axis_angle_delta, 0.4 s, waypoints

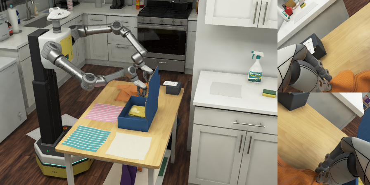R 766 -93 61, -11 0 -99, 99 -4 -11, 0, tips 17 41 136, 26 54 136, 7 55 136, -11 51 131. L 784 130 87, 0 0 -100, -100 6 0, 0, tips 17 -40 136, 26 -55 136, 6 -55 137, -11 -51 132. Base. Camera 1223 -2333 1245, -19 87 -45, 98 21 0

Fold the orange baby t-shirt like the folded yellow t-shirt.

right position: 1.5 -0.1 -0.7; rotation: -0.04 -1.00 0.01 2.6; thumb: 0.2 1.6 -0.5; index: -0.2 -0.7 -0.2; middle: 0.0 -0.3 -0.2; ring: 0.0 0.0 0.0
left position: 2.8 0.5 -1.3; rotation: 0.15 -0.20 0.97 0.8; gripper: 0.0; thumb: 0.2 -1.4 -0.4; index: -0.2 0.8 -0.3; middle: 0.0 0.6 -0.3; ring: 0.0 0.0 0.0
base: 0.0 0.0 0.0
